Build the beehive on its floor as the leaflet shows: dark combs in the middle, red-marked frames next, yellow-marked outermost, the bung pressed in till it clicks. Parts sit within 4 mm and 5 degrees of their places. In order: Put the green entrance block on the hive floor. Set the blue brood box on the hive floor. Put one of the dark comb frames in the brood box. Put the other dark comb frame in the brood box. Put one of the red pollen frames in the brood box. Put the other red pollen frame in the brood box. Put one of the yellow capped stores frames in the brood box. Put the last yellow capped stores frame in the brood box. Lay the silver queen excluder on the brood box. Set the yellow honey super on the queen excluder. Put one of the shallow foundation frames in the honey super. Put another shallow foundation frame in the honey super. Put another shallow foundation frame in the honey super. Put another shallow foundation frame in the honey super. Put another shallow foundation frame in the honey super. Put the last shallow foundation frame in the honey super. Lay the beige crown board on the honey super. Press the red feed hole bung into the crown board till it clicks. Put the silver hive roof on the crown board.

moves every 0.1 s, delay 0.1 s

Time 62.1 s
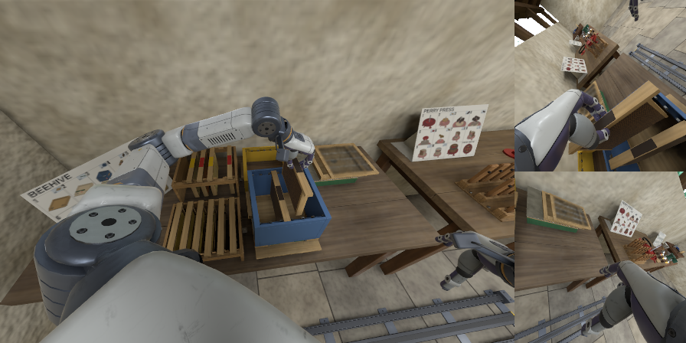C546 R610609280500600500558500581096t515488623i524606624m507607625r490540566l478539560e613606193 L532598350503599517401505485019t515471624i524438626m506437625r490457556l478458551e428575341 E536546

L498537499
L497546500
L497550500
L497547499
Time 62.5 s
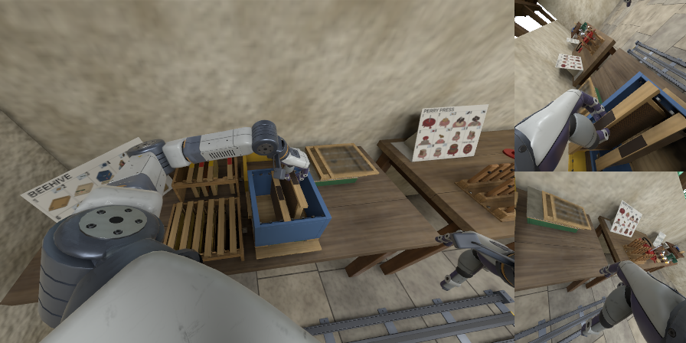C546 R610609280500600500558500581096t515488623i524606624m507607625r490540566l478539560e613606193 L531615350503599516401505485019t515471624i524438626m506437625r490457556l478458551e425580338 E536546

L498537499
L499527499
L500519500
L500514500
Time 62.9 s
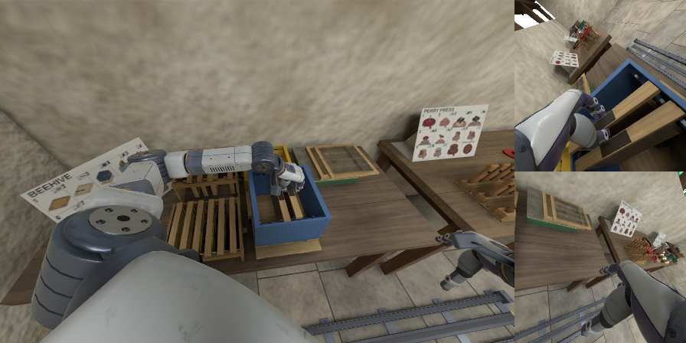C546 R610609280500600500558500581096t515488623i524606624m507607625r490540566l478539560e613606193 L531629350503599516401505485019t515471624i524438626m506437625r490457556l478458551e423586335 E536546

hold
hold
L499500500
hold
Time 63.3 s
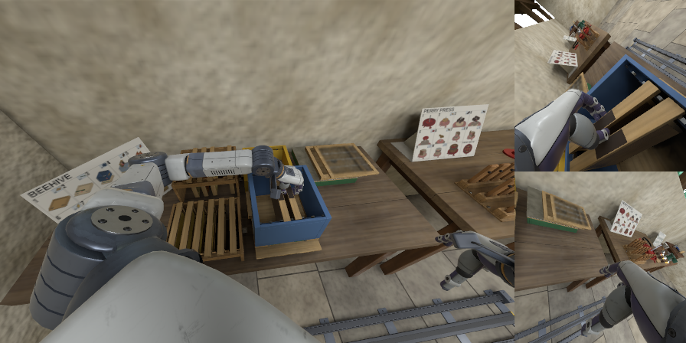C546 R610609280500600500558500581096t515488623i524606624m507607625r490540566l478539560e613606193 L531632350503599517401505485019t515471624i524438626m506437625r490457556l478458551e423587334 E536546

hold
hold
Lt502490498i499505499m500504499
Lt499500500i500501500m500501500
Lt500502500i500498500m500498500
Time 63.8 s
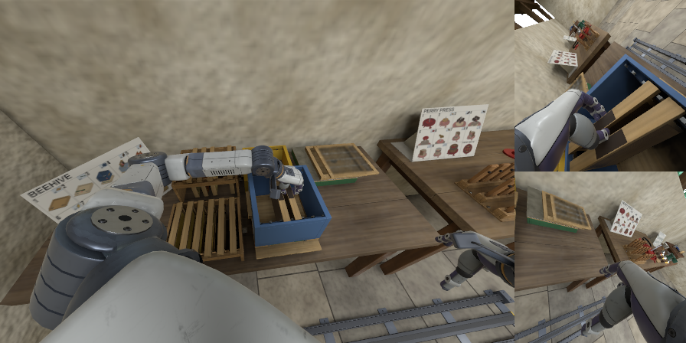C546 R610609280500600500558500581096t515488623i524606624m507607625r490540566l478539560e613606193 L531632350503599517401505485019t515471624i524438626m507437625r490457556l478458551e423587334 E536546

Lt500504500i500496500m500496500
hold
Lt500504500m500498500
hold
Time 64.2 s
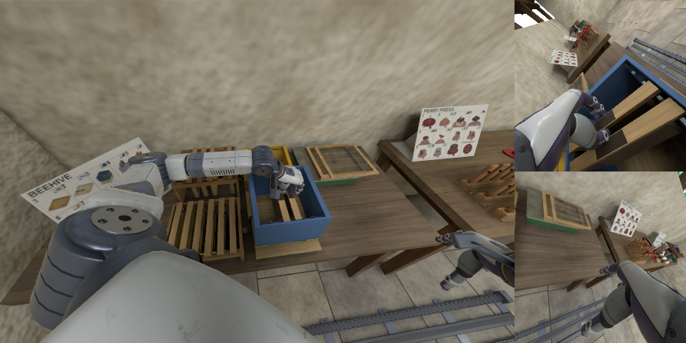C546 R610609280500600500558500581096t515488623i524606624m507607625r490540566l478539560e613606193 L531632350503599517401505485024t515472624i524434626m507433626r490457556l478458551e423587334 E536546

Lt500505500
Lt500506501
L499499500t500507501
L499493499
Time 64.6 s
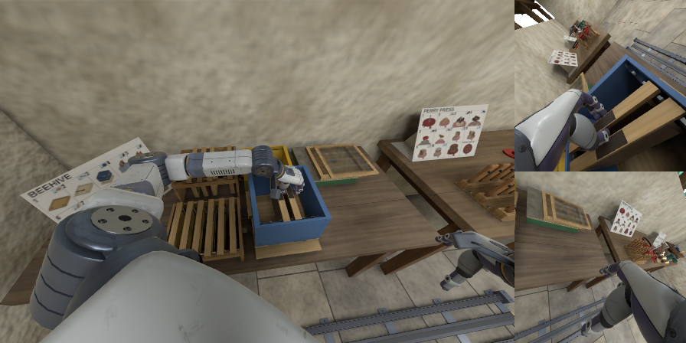C546 R610609280500600500558500581096t515488623i524606624m507607625r490540566l478539560e613606193 L531632350503599517401505485025t515473623i524433626m507433626r490457556l478458551e423587334 E536546

L499483499t500507501
L496475503t500507501
L492472508t500500501i500499499r500501502l500501501
L483477516t500496500r500503503l500501504
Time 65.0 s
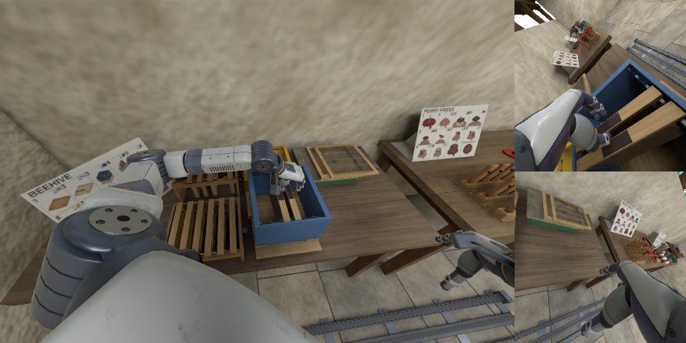C546 R610609280500600500558500581096t515488623i524606624m507607625r490540566l478539560e613606193 L531628350503599517401506485031t515478624i524433626m507433626r490457556l478458551e423585335 E536546

L472488525500500501500t500495500r500502506l500501503
L463496533r500501504l501501505
L459500537499500501500
L459501537499501501500r500500502l500500503
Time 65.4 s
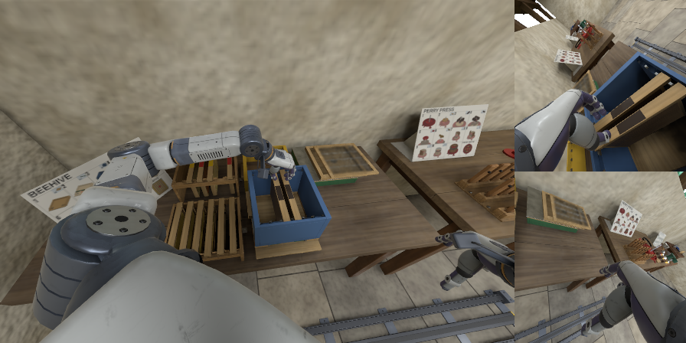C546 R610609280500600500558500581096t515488623i524606624m507607625r490540566l478539560e613606193 L520620360502599517401505485028t515475625i524432625m507433626r490460561l478460555e414578334 E536546

L459501537r500500502l500500502
L459501537500500501500r500500502
L459501537500500502500r500500502e486485493
L458501538r500500502l501500501
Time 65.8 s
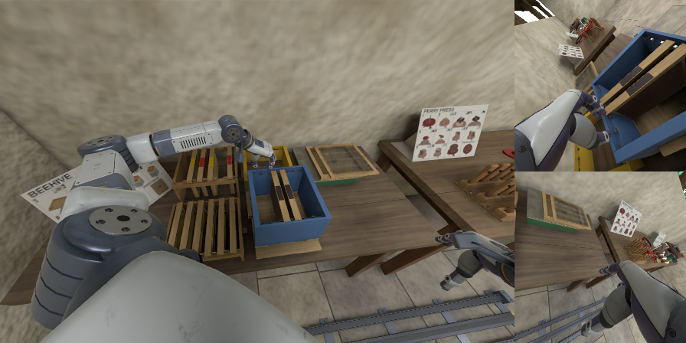C546 R610609280500600500558500581096t515488623i524606624m507607625r490540566l478539560e613606193 L503620375501599516401503486028t515475625i524432625m507433626r490460563l478460558e405571330 E536546

L459501537r500500502
L459501537499501501500
L459501537
L459504536
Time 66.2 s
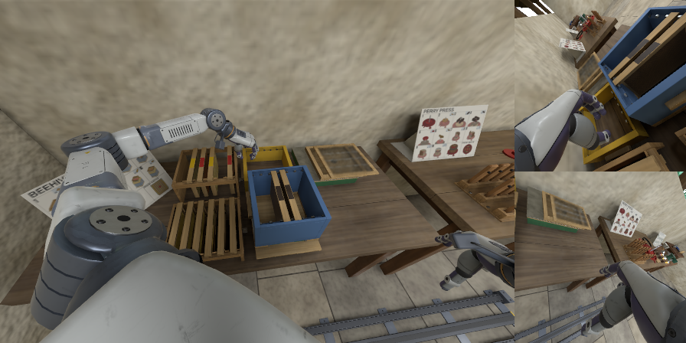C546 R610609280500600500558500581096t515488623i524606624m507607625r490540566l478539560e613606193 L485621391500599515401502487028t515475625i524432625m507433626r490460566l479460559e402568328 E536546

L460509535500500502500
L465520532
L474534525
L482543516
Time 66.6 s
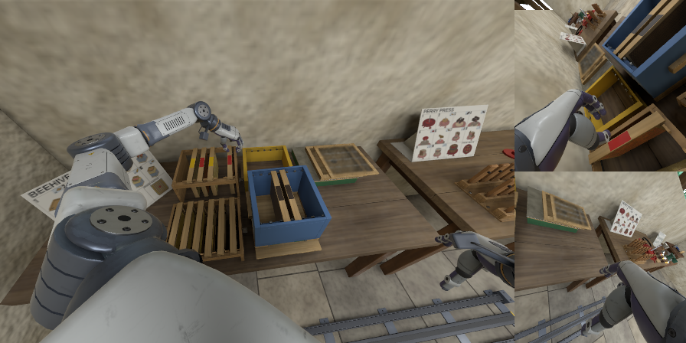C546 R610609280500600500558500581096t515488623i524606624m507607625r490540566l478539560e613606193 L471623404499599515401501487028t515475625i524432625m507433626r490460566l479460559e404570329 E536546

L491543508e510515503
L496535503
L499525501
L500514500
